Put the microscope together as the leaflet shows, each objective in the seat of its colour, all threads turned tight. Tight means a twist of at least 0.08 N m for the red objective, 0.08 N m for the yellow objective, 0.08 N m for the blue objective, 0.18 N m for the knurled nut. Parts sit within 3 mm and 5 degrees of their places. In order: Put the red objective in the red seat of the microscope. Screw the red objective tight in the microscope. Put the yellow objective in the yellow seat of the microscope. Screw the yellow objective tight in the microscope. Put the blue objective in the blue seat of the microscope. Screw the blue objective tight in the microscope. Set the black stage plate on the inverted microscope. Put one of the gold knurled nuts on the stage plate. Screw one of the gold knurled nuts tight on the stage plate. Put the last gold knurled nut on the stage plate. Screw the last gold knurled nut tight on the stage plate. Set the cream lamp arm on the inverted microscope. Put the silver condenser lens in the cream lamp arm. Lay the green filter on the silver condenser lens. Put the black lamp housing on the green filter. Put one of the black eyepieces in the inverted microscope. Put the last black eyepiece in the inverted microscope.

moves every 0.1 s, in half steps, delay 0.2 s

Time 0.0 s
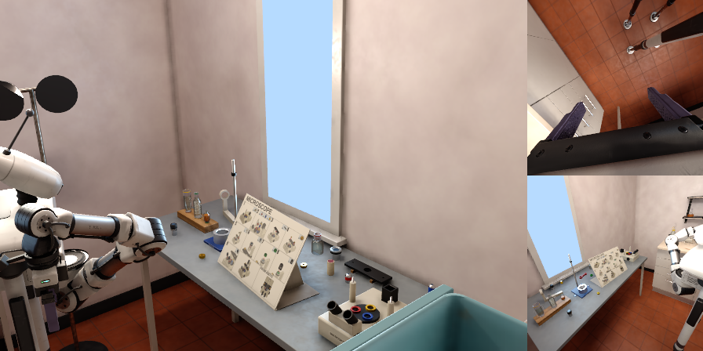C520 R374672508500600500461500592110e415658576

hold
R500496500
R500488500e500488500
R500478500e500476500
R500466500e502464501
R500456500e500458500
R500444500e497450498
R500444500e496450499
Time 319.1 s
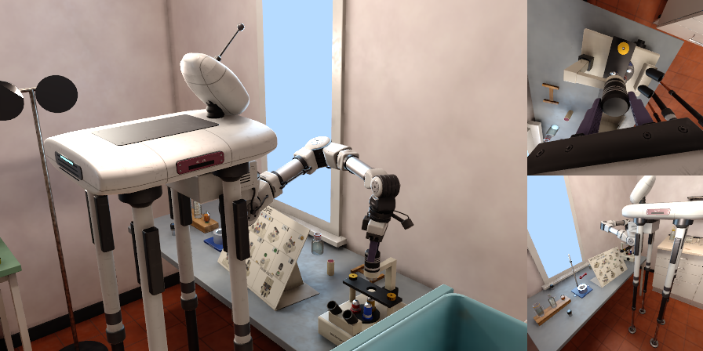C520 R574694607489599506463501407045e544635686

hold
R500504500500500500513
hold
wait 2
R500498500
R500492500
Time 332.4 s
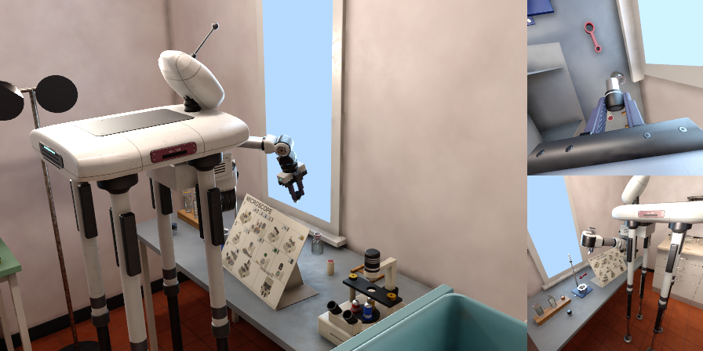C520 R530695728523596518580471552029e429634739

R566512380502536513500
R563512380503536511500e639488506
R559512379503538511500e640514505
R551512376502538510500e640534499
R542514374502536510500e637526485
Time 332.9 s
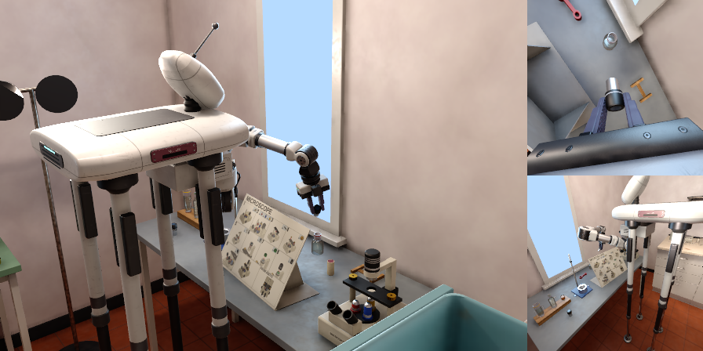C520 R545698698517597514595480523029e462631742

R533512371502536510500
R525512368502538510500
R515512367499538510500
R505512366499538510500
R495512364497538509500
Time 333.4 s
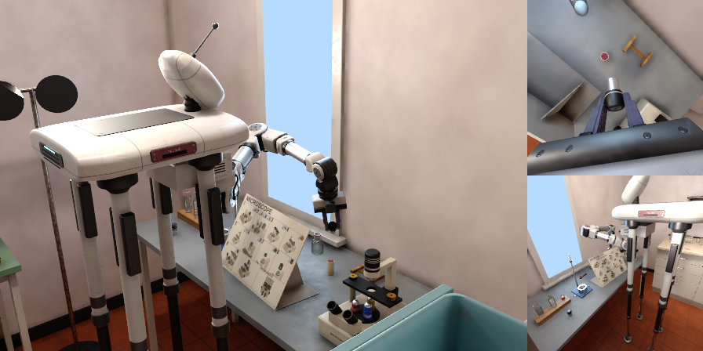C520 R553702662512599510599490488029e495634733

R485510366499538507500
R475512367499538507500
R468512369497538509500
R461512370497538509500
R457510372497538509500e578518406
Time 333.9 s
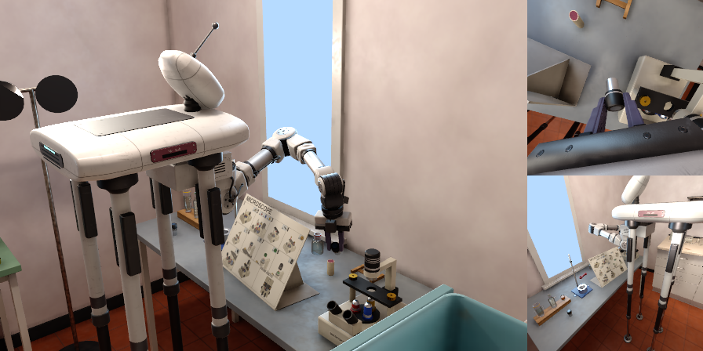C520 R548705629507600506590496456029e520634715

R454510372496538507500
R454514372496536507500
R457520378496536507500
R463524386497534506500
R475530408496528504500
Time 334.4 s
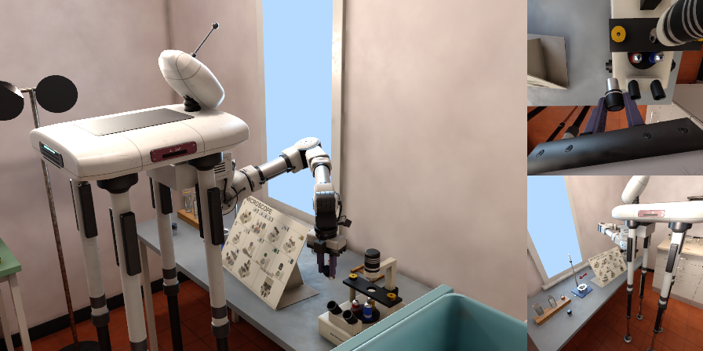C520 R538708600502600502573500432029e537638689

R485532432496520501500
R495526462
R500516483499504501500
R503508497
hold
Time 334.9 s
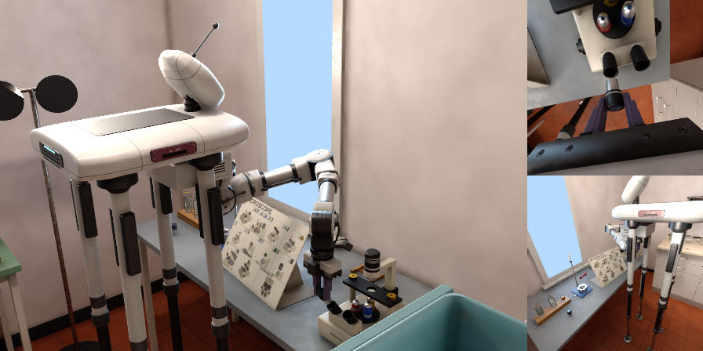C520 R534715585500600500562500422029e543643674

hold
hold
R501502501
R503504503
R504508507
R507510510
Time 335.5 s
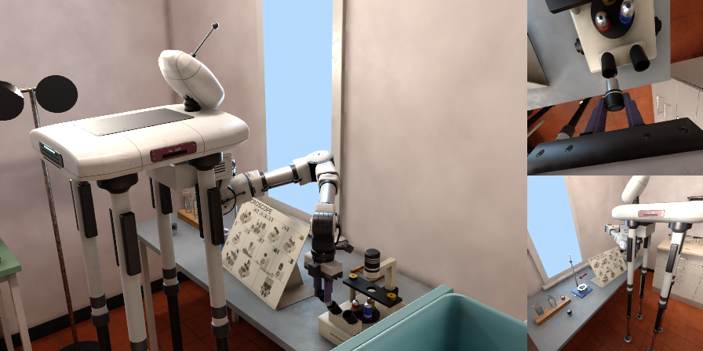C520 R535716585500600500562500421029e543644674

R509514511
R510516510
R513518510
R513520510
R513522510
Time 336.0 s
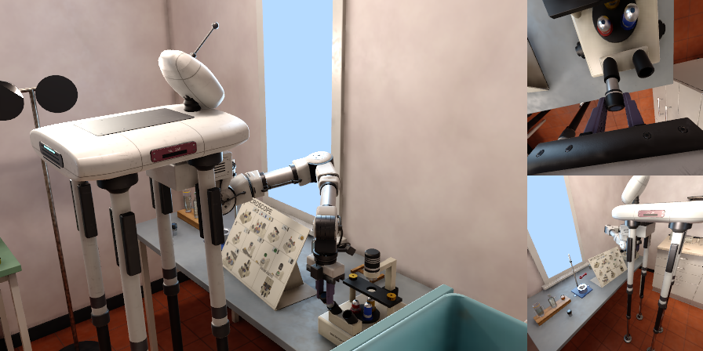C520 R537719588500600500562500421029e542646677

R511522511
R510518510
R507514507
R506508506500500500500
R503504503
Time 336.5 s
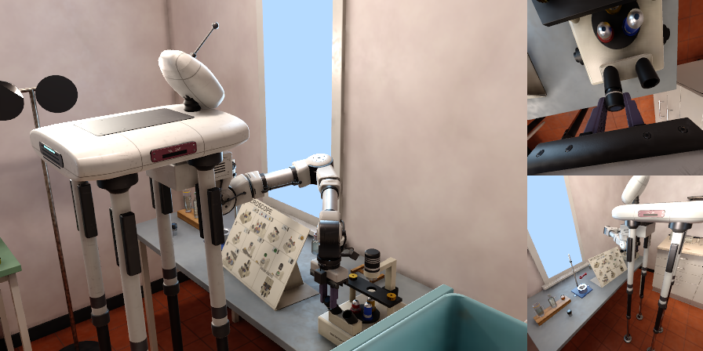C520 R540724590500600500562500421029e542648679

hold
hold
R501502501500500500514
hold
hold
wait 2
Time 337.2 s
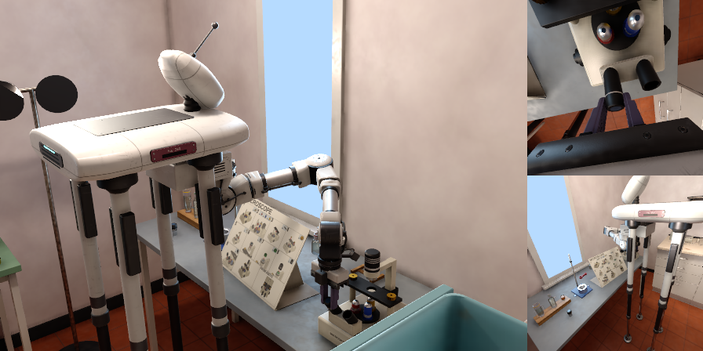C520 R540724590500600499562500421038e542649679

hold
R499496499
R496492496
R490478493
R483464492500498500500
R483450503500496500512e494480509
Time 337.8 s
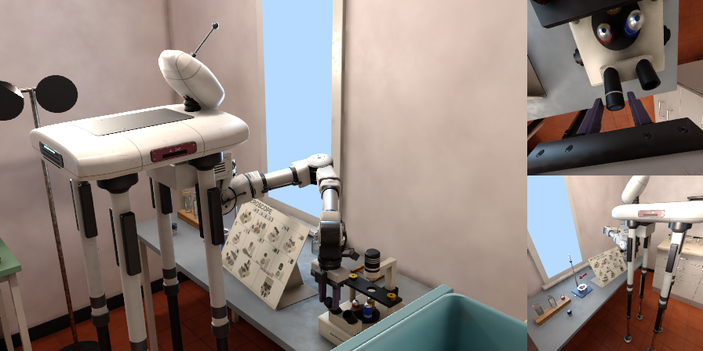C520 R539723589500600499562500421043e542648679

R485442527499492499500
R495442559499490499500
R508450592499486499500
R523460614499484499500
R529468625497484500500
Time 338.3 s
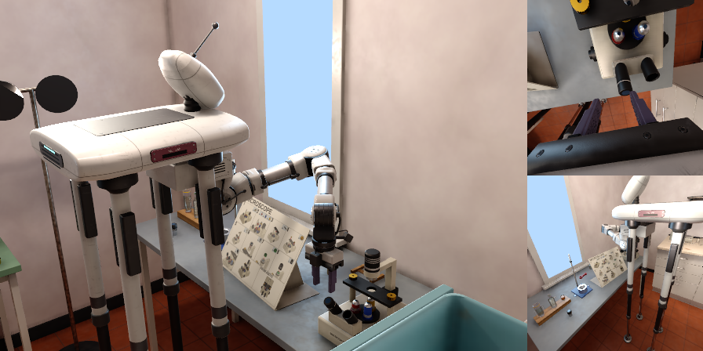C520 R538709602501600498568498427055e537641690

R533470630497484500500e420498623
R532474631499484499500e413504616
R533476632499484499500e407506605
R533476632499484499500e402508595
R532474631499484499500
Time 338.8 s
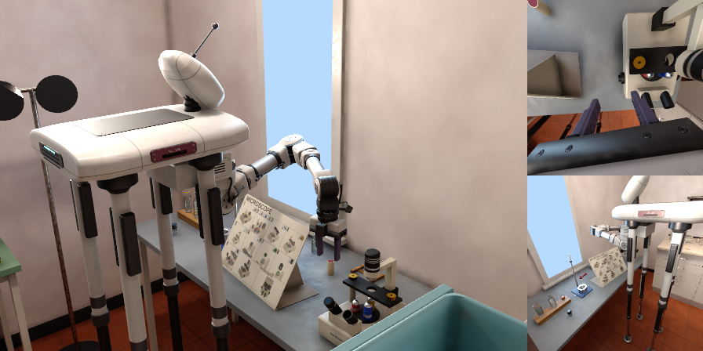C520 R545702631503600496577496436055e517640720

R526474631499484499500
R517472631497482500500
R508472633497482500500
R496472633499484499500
R484472632499484499500e392516540
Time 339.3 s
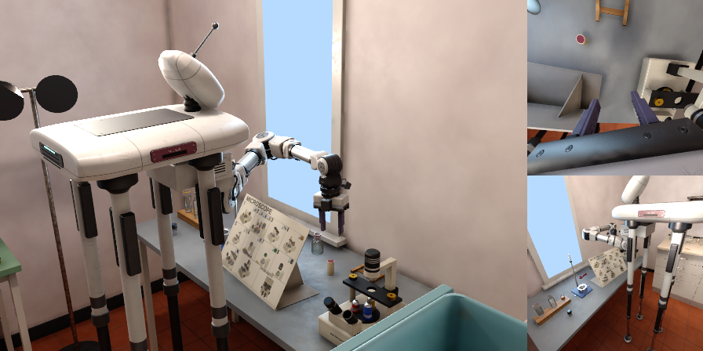C520 R550695668504600493586493450055e491642738

R472472629499484499500e387514533
R462472628497484500500e387514524
R452472624497484500500e384508516
R442472620497484500500e386512509
R435472616497482500500e387512502
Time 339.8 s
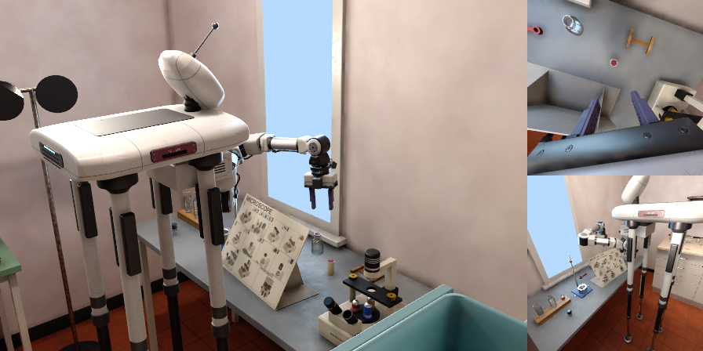C520 R542687700506599492592491462055e462645746

R427470610497484500500e391514495
R418470604497484500500
R412472599497484500500e384484473
R404472593497484500500e385474463
R398472588497484500500e388470455
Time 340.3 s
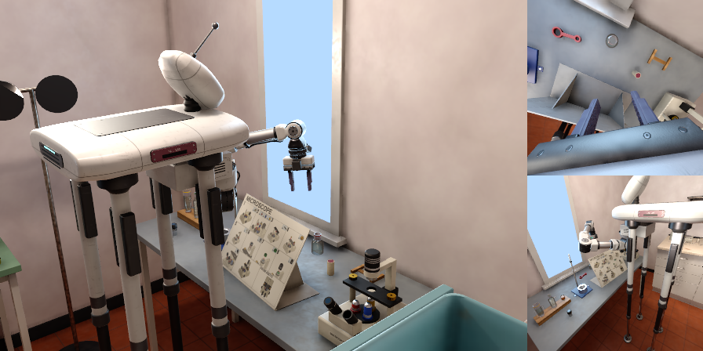C520 R522680726508599489597490476055e433647743

R394472581497484500500e395470448
R389472577496482501500e402464441
R387472574496482501500e411462436
R385474570496484501500e421478440
R384476565499484501500e430474437
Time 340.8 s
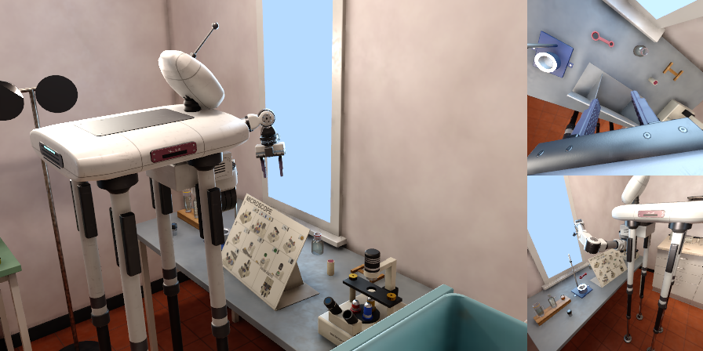C520 R494673746510599487599489491055e407639730

R381478563499484501500e438474437
R378478560496484501500e447482443
R376478558496484501500e455494451
R376478556496484501500e464476448
R375478554496484501500e471472452
